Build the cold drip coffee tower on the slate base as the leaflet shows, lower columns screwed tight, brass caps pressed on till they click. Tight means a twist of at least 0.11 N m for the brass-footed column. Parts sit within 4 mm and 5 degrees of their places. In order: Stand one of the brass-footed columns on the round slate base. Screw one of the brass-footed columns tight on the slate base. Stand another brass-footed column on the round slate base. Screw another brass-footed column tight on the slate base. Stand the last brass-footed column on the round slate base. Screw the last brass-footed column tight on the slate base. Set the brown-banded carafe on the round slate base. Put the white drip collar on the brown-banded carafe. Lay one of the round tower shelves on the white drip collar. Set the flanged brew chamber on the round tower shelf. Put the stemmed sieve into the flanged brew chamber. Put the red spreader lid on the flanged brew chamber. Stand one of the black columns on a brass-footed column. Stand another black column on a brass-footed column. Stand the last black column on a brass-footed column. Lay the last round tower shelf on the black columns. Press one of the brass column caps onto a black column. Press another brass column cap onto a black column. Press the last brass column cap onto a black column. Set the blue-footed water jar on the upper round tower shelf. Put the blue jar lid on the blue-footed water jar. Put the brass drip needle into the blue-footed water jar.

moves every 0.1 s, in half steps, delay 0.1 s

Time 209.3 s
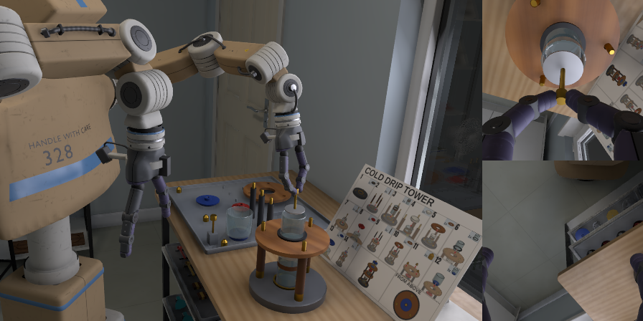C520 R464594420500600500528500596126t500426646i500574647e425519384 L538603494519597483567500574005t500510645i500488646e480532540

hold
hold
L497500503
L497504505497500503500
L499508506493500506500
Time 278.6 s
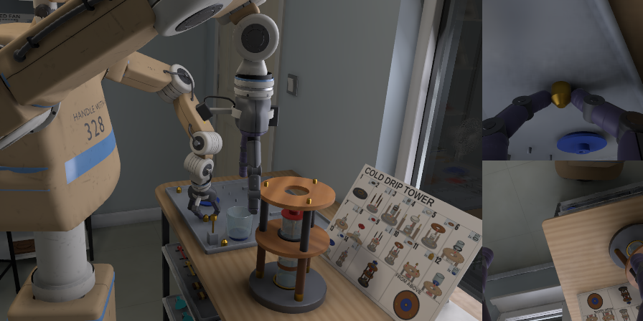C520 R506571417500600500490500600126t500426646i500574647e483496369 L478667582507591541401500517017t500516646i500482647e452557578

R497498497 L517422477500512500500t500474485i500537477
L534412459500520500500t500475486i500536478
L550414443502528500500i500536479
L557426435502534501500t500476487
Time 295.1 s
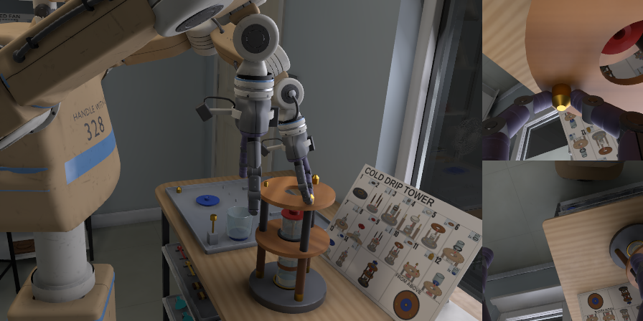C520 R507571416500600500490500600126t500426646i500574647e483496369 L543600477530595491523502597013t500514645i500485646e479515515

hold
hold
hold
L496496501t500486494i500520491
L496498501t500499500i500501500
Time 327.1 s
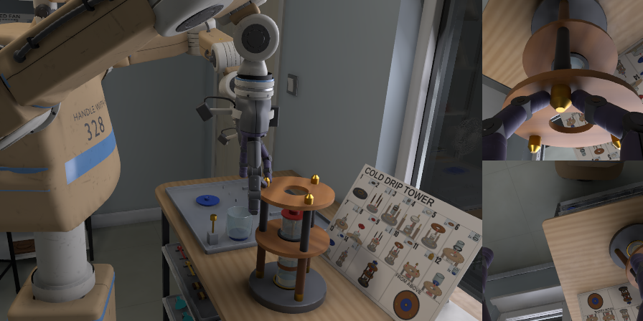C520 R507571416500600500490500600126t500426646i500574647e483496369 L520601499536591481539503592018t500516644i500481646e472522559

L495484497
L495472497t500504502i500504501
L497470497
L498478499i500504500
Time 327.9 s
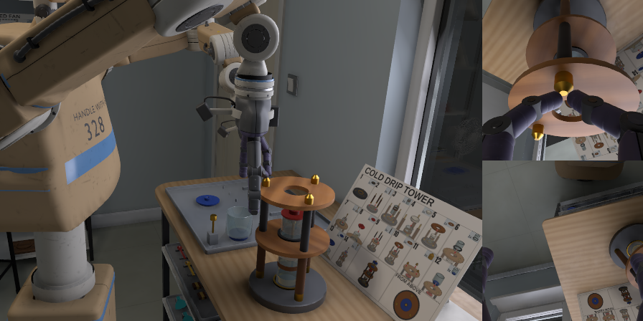C520 R507571416500600500490500600126t500426646i500574647e483496369 L520596499536591481539503592000t500509643i500496642e471519558

Lt500501501i500499501
Lt500502501i500497502
L498500500t500494498i500508497
L498504500t500489496i500515493
L498506499t500501501i500495502
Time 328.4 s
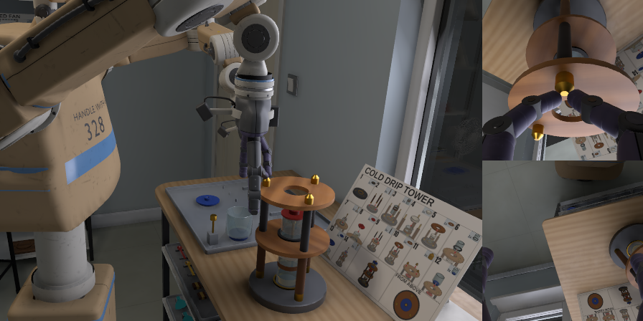C520 R507571416500600500490500600126t500426646i500574647e483496369 L520596499536591481539503592003t500512645i500492645e471519558

L496508499t500504502i500492503
L496512501t500505503i500491504
L498512500t500504502i500493502
L498510500i500496501
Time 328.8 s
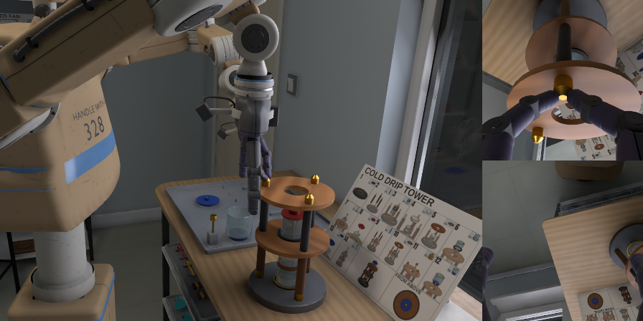C520 R506571416500600500490500600126t500426646i500574647e483496369 L520597499536591481539503592009t500513646i500487647e472520558

L496512499i500499501
L496510499t500499500
L498508499t500498500i500503500
L498506499t500497500i500504499
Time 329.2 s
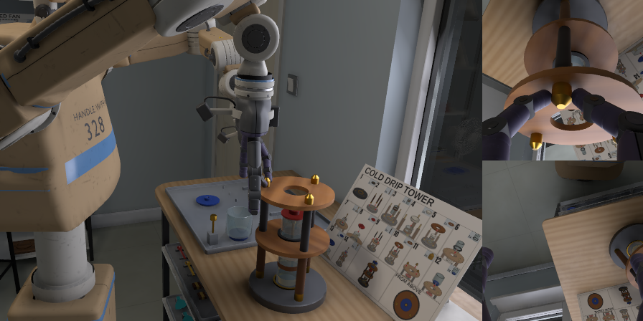C520 R507571416500600500490500600126t500426646i500574647e483496369 L520600499536591481539503592017t500516647i500482648e472522558

L496506499t500497499i500505498
Lt500497499i500506498
Lt500496499i500507498
Li500507497
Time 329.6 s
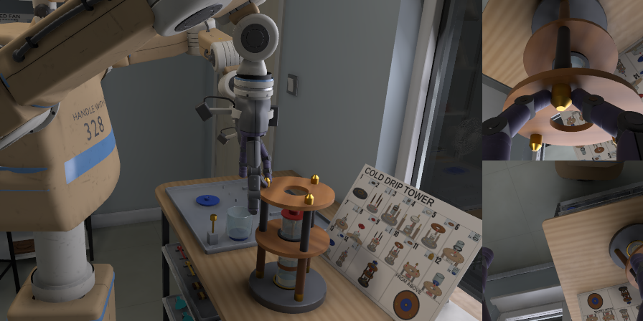C520 R506571416500600500490500600126t500426646i500574647e483496369 L520600499537591482539503592015t500515647i500483648e472522558

L496500499t500504499i500500497
L496486499t500507499i500497497
L498472499t500508499i500496498
L498474499i500495500
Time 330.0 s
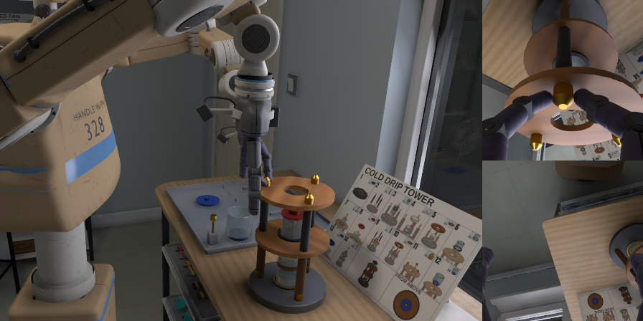C520 R507571416500600500490500600126t500426646i500574647e483496369 L520599499536591482539503592021t500520646i500482645e472521558

L496488499t500502500
L496506499i500498501
L498514500t500499500
L500512500
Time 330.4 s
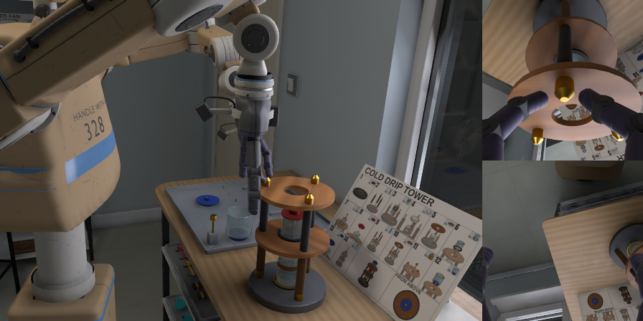C520 R506571416500600500490500600126t500426646i500574647e483496369 L519598499536591481539503592028t500523646i500478646e472520558

Lt500494500i500506500
L496502499t500498499i500504499
Lt500489496i500517494
Lt500496501i500504501
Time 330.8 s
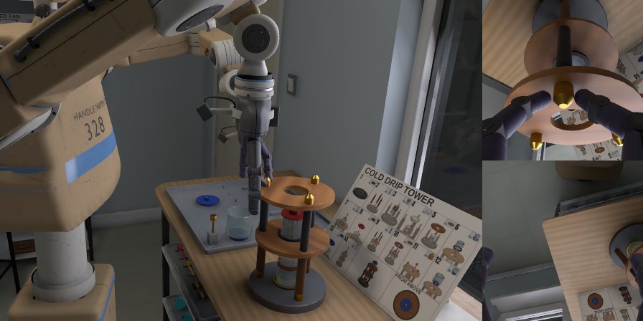C520 R507571416500600500490500600126t500426646i500574647e483496369 L520600499536591481539503592021t500519645i500482646e472522558

Lt500502501i500497501
Lt500493497i500512495
Lt500482491i500528485
Lt500476488i500534480
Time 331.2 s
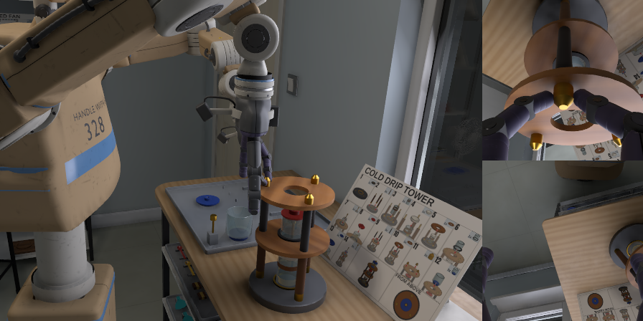C520 R507571416500600500490500600126t500426646i500574647e483496369 L520600499536591481539503592015t500517645i500486645e472522558

L498494499
L498492499t500476488i500533481
hold
hold
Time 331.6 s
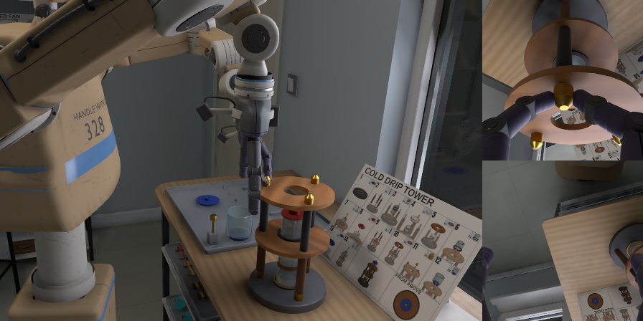C520 R507571416500600500490500600126t500426646i500574647e483496369 L520599499536591481539503592013t500516644i500487644e472521558

hold
L496500501
L496502501t500482492i500526487
Lt500494498i500509497
L498498499t500501500i500499500
Lt500503500i500498500
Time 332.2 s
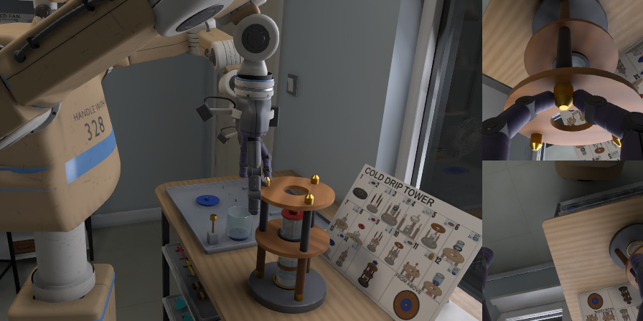C520 R507571416500600500490500600126t500426646i500574647e483496369 L520600499536591481539503592014t500516645i500486645e472522558

hold
hold
hold
L498486500
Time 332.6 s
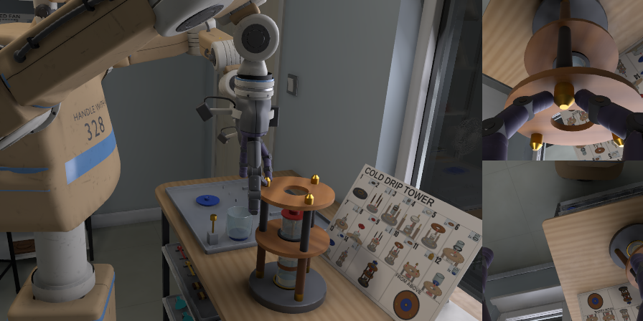C520 R507571416500600500490500600126t500426646i500574647e483496369 L520600499536591481539503592019t500519645i500484645e472522558

L498476500t500499501i500498501
L498470500t500496499i500507498
L498472499t500488496i500518493
L496482499t500502501i500498501
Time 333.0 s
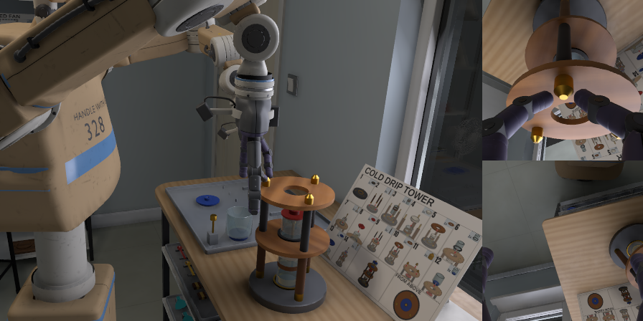C520 R507571416500600500490500600126t500426646i500574647e483496369 L520596499536591481539503592017t500518645i500484645e471520559

L496492499t500504502e499488496
Lt500506503i500488505e501494496
Lt500497501i500501502
Li500503501
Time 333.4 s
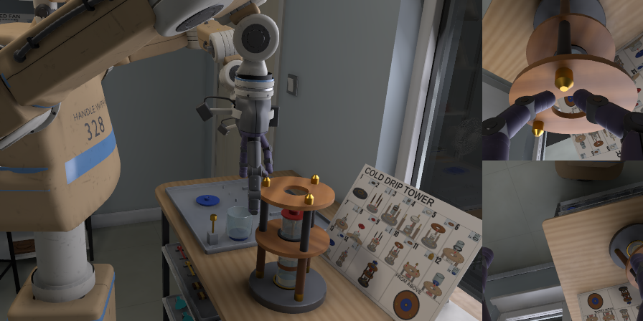C520 R507571416500600500490500600126t500426646i500574647e483496369 L520594499536591481539503592018t500518646i500484646e471517558

Lt500495500i500505500
Lt500495500i500505500
Lt500495500i500505500
Lt500495500i500505500
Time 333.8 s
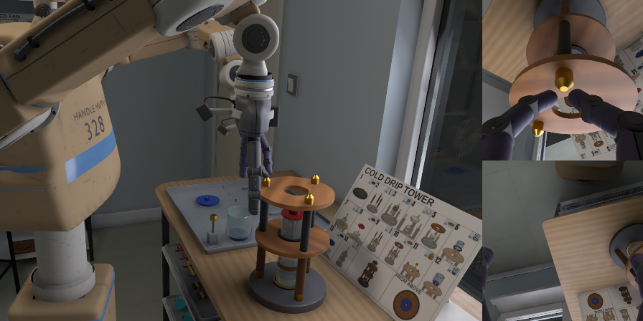C520 R507571416500600500490500600126t500426646i500574647e483496369 L520594499536591481539503592008t500513646i500488647e471518558

Lt500495500i500506500
Lt500497500i500503500
Lt500493497i500511495
Lt500483491i500525486
Lt500481490i500528483
Lt500488494i500518490
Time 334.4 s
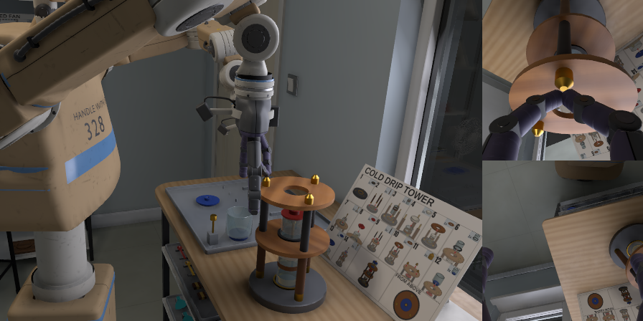C520 R507571416500600500490500600126t500426646i500574647e483496369 L520594499536591481539503592000t500505645i500495646e471518558

Lt500496498i500508497
L498498500t500499499i500503498
Lt500499499
L500502502t500499499i500503498
L500504502
L498506500
L496506499t500498499
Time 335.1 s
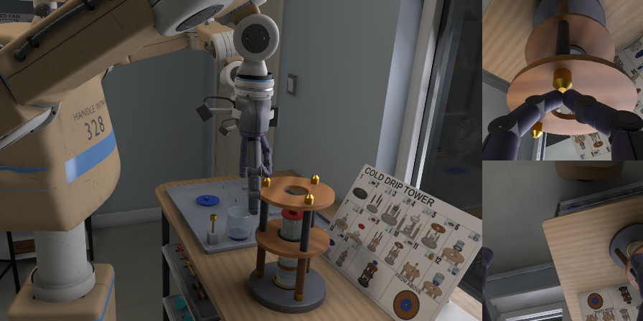C520 R507571416500600500490500600126t500426646i500574647e483496369 L520595499536591481539503592000t500507645i500494646e471518558

L496508499
L496510501t500495498i500507497
L496514501i500508497
L496518501
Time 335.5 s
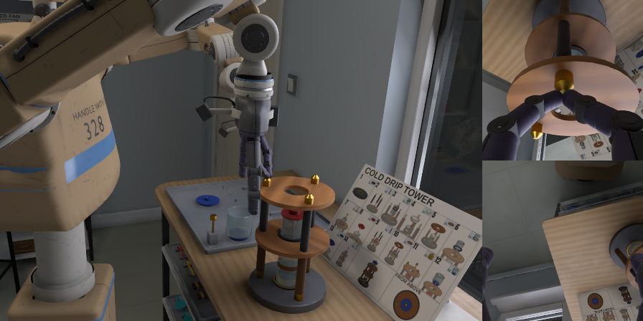C520 R506571416500600500490500600126t500426646i500574647e483496369 L520596499537591481539503592000t500507645i500493646e471519559

L497520503
L497524503t500495498i500509497
L497526503
L499498502500500500500t500494499i500510497
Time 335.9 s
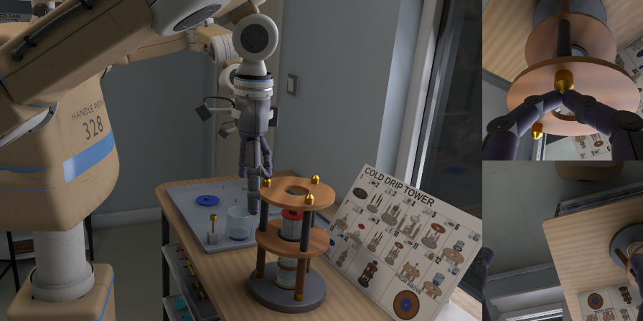C520 R506571416500600500490500600126t500426646i500574647e483496369 L520596499537591481539503592000t500507645i500493646e471519559

L499498502500500502500
hold
L494500499
hold
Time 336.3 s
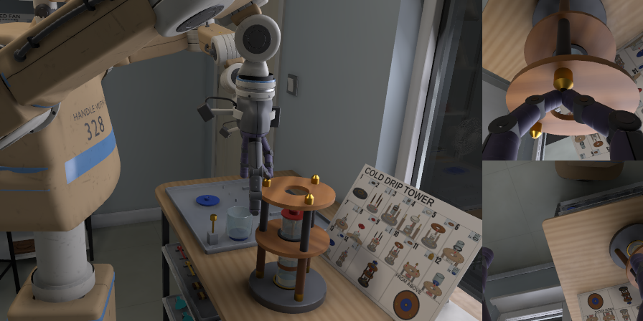C520 R507572416499600500490500600126t500426646i500574647e483496369 L521596499537591481539504592000t500506646i500494647e471519559

hold
L494496499502502501500
L494492499t500499499i500504498
L496492499t500509500i500493500
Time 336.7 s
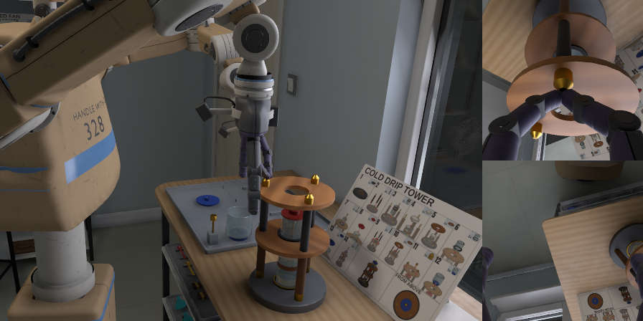C520 R506571416500600500490500600126t500426646i500574647e483496369 L520596499536591481539503592000t500506646i500494647e471519559

Lt500515500i500485500
L498506500t500515500i500484500
L498514499t500509500
L496518499
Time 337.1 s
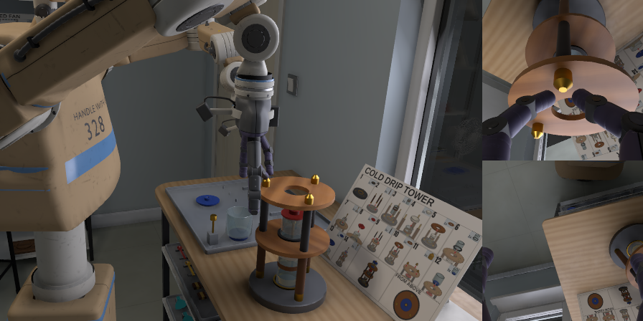C520 R506571416500600500490500600126t500426646i500574647e483496369 L520596499536591481540503592020t500520646i500483646e471519558

L496514499
L498508500
L498504500
hold
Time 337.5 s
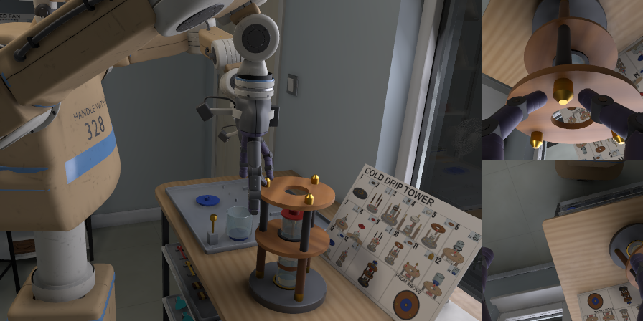C520 R507571416500600500490500600126t500426646i500574647e483496369 L520599499536591481540503592029t500523646i500477646e472521558

hold
Lt500494500i500505500
Lt500489500i500511500
Lt500496500i500503500
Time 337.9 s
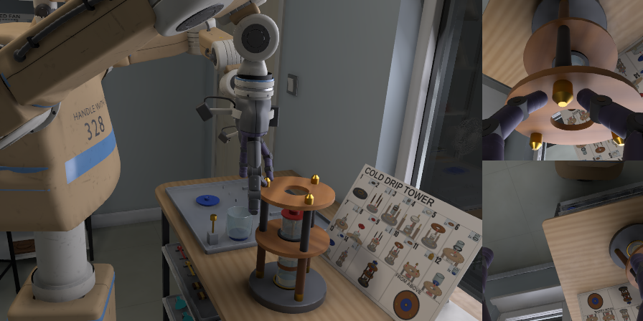C520 R507571416500600500490500600126t500426646i500574647e483496369 L520600499536591481540503592024t500520646i500479646e472521558

Lt500493497i500511496
Lt500485492i500524488
L498498499t500475487i500536479
L498498499t500476487
Lt500475487i500535479
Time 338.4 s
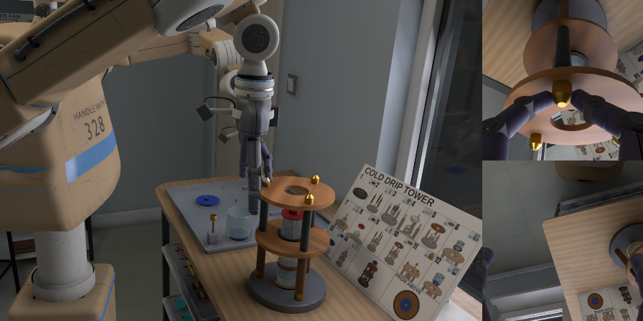C520 R507571416500600500490500600126t500426646i500574647e483496369 L520600499536592481540503592013t500515645i500485645e472521558

Li500535480
hold
hold
L496494501
L496492501
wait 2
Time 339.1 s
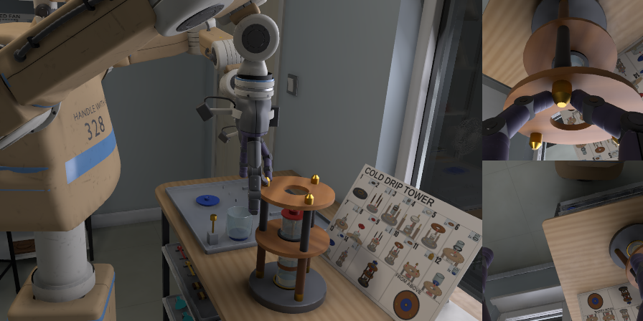C520 R507571416500600500490500600126t500426646i500574647e483496369 L520599499536591481540503592013t500514645i500485645e472521558

L498498499t500481491i500528486
L496500499t500494498i500510497
Lt500501500i500499500
Lt500503500i500497500
Lt500503500
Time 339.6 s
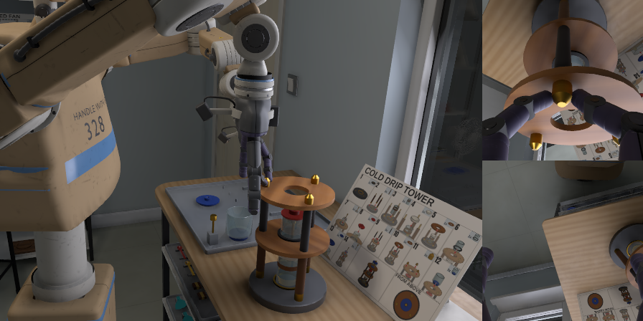C520 R506571416500600500490500600126t500426646i500574647e483496369 L520600499536591481540503592018t500517645i500483646e472521558

L498498499i500498500
L498494500t500504500i500496500
L497472503500498500500t500505500i500495500
L495452512500494500500t500507501i500494501
L489456531502486500500t500517501i500483501
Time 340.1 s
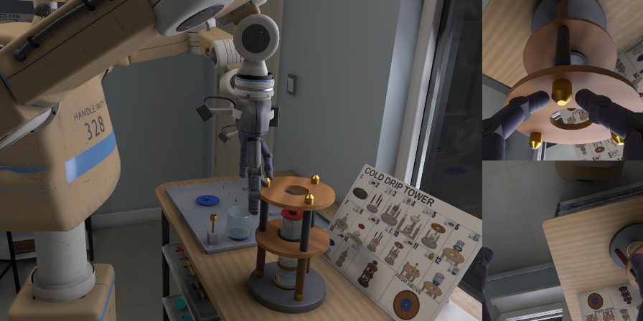C520 R507571416500600500490500600126t500426646i500574647e483496369 L520598499536592482539503592026t500521645i500479646e472520559

L482478554502476500500t500527501i500473501
L478502573502468500500t500528500i500471500
L477522584500462500500e473506541
L477544586502462500500e477524540
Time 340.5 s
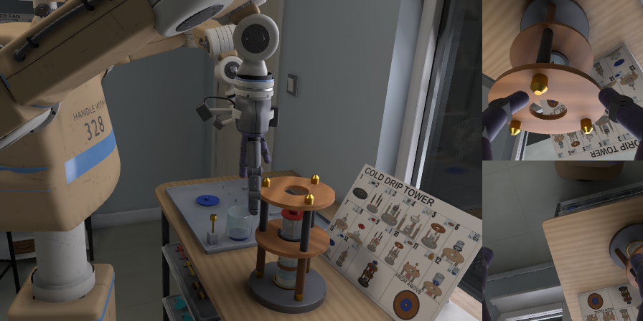C520 R506571416500600500490500600126t500426646i500574647e483496369 L517593509539591488525502597076t500547647i500455648e467518564

L477560584502464500500e478534538
L478572579502466500500t500501500
L478578579502466500500
L479578575502466500500
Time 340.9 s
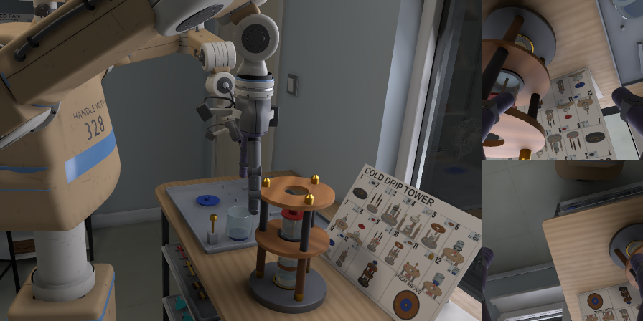C520 R507571417500600500490500600126t500426646i500574647e483496369 L513605527540591499499502600094t500555646i500445647e462524573

L479580575501466498500
L477582575501466498500
L479580575501468498500
L480580571502468500500
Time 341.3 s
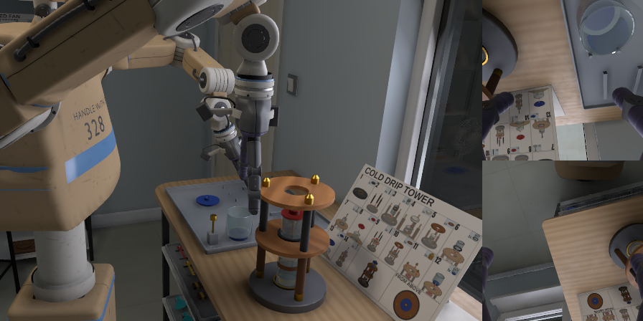C520 R507571417500600500490500600126t500426646i500574647e483496369 L509622543540591509475501597094t500556646i500445647e457534579

L480578564502470500500e487540505
L486572544501480498500
L493556522501490498500
L496532507
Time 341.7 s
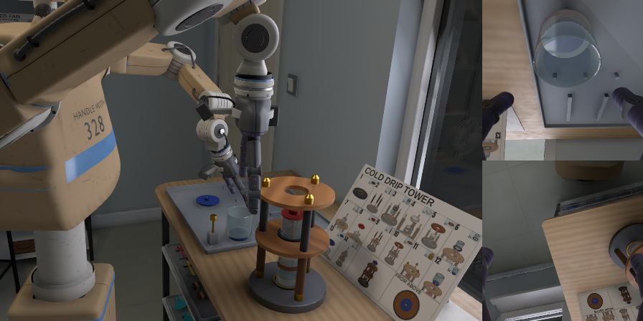C520 R507571417500600500490500600126t500426646i500574647e483496369 L506639557537591518456500590094t500556646i500445647e453543581

hold
hold
hold
hold
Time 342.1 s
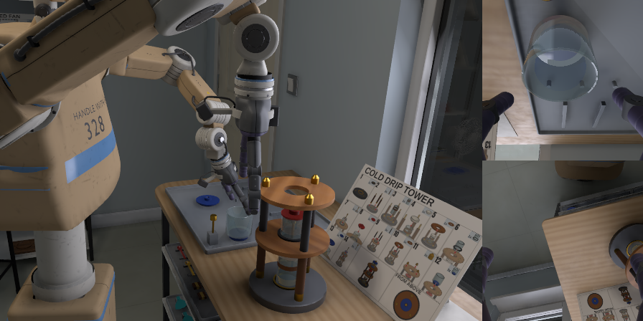C520 R506571417500600500490500600126t500426646i500574647e483496369 L505644558537591519455500589094t500556646i500445647e453546581

L499496496
L499496494
hold
L499496496
hold
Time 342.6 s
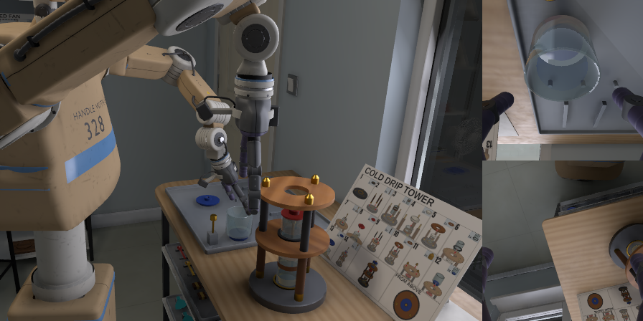C520 R507571417500600500490500600126t500426646i500574647e483496369 L506644558537591519455500589094t500556646i500445647e453546581

hold
L498518499
L497538497t500493500i500506500
L497548497t500487500i500512500
L498542499i500512500
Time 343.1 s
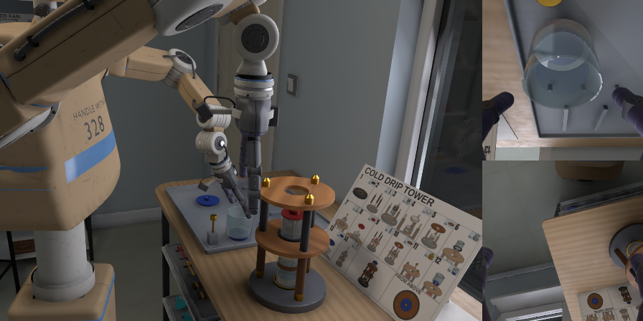C520 R506571417500600500490500600126t500426646i500574647e483496369 L506648557537591519455500589092t500554646i500446647e454548580

L498524499t500499500i500501500
Lt500498500i500510500
Lt500485499i500527497
L498498499t500473496i500542490
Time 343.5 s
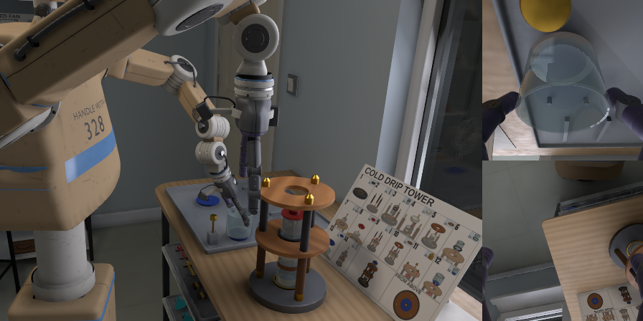C520 R506571417500600500490500600126t500426646i500574647e483496369 L506654557537591519455500589079t500548646i500453647e454552578

L498494499t500472496
L500470498t500466493i500544487
L501438494502502500500e504464507
L506408482502506500500e510446506
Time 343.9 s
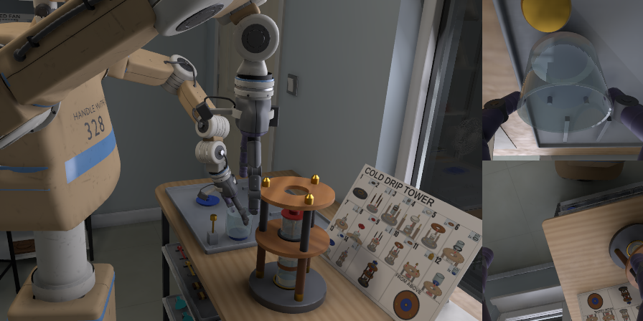C520 R507571417500600500490500600126t500426646i500574647e483496369 L506652557537591519455500589075t500547646i500456647e454551579

L513392468500512500500t500468494
L521386456500516500500
L525390449500518500500
L526390445500520500500
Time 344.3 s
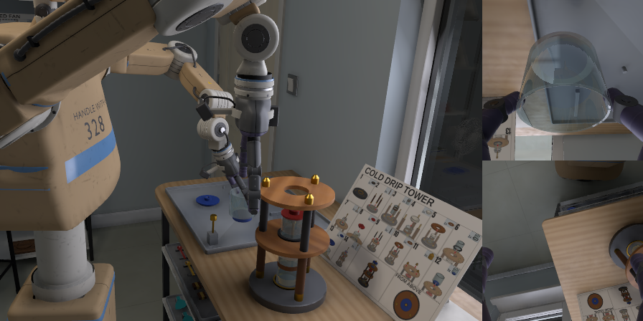C520 R506571417500600500490500600126t500426646i500574647e483496369 L508633552539591516462500592074t500547646i500456647e455540580

L526392445500522500500
L526392445502522501500e526436471
L524394445502520501500e525424465
L526392443500522500500e518418463
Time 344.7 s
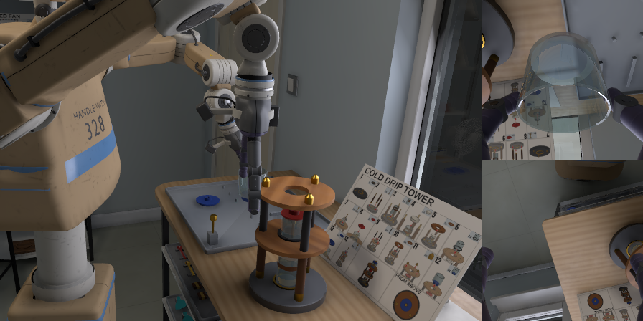C520 R507571417500600500490500600126t500426646i500574647e483496369 L514612541541591510476500597074t500547646i500456647e459529576

L525392441500522500500e512424464
L527396438500524500500e511426458
L530404433500526500500e511432452
L537418423500530500500
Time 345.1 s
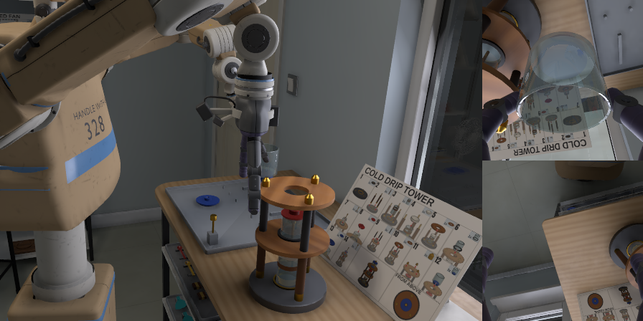C520 R507571417500600500490500600126t500426646i500574647e483496369 L519591530542591504491500600074t500547646i500456647e462513569

L541434412500534500500
L544458407500536500500
L547474403500538500500
L545494405500538500500
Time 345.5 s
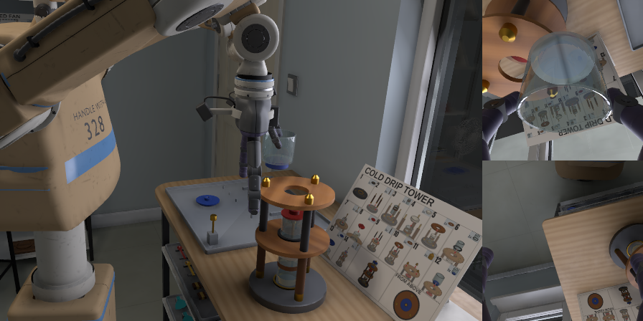C520 R507571417500600500490500600126t500426646i500574647e483496369 L528578513542591494515500599074t500547646i500456647e466505558

L541506412500536498500
L527524438500524498500e526518453
L513538468500512498500e517522475
L502528491
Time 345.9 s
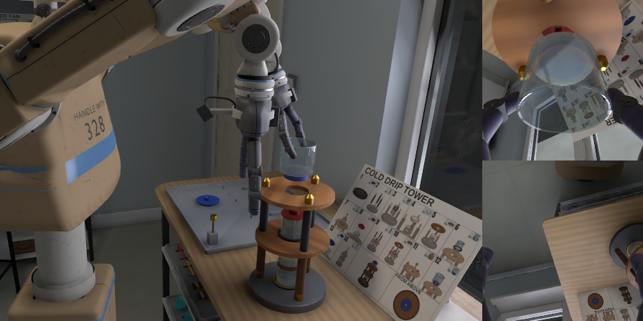C520 R507571416500600500490500600126t500426646i500574647e483496369 L537579495539591485537500593074t500547646i500456647e473507545

hold
L496498501
L496498501
hold
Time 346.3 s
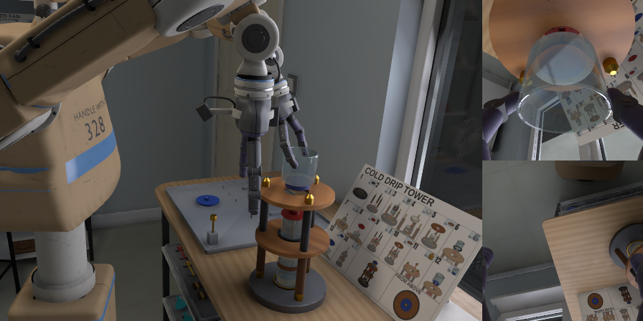C520 R507571416500600500490500600126t500426646i500574647e483496369 L538583494539591484539500592074t500547646i500456647e474508544

hold
L494498501
L495498503
hold
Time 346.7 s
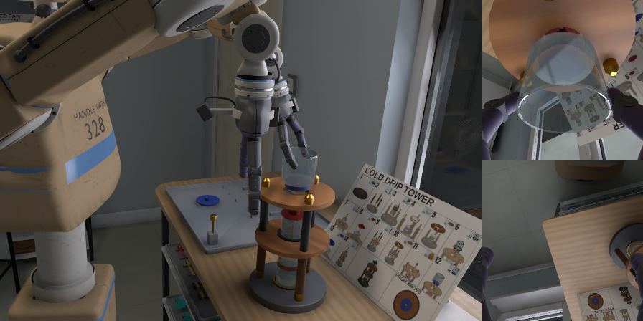C520 R507571416500600500490500600126t500426646i500574647e483496369 L537583494539591484539500592074t500547646i500456647e474509544

hold
L496496501
hold
L496498501
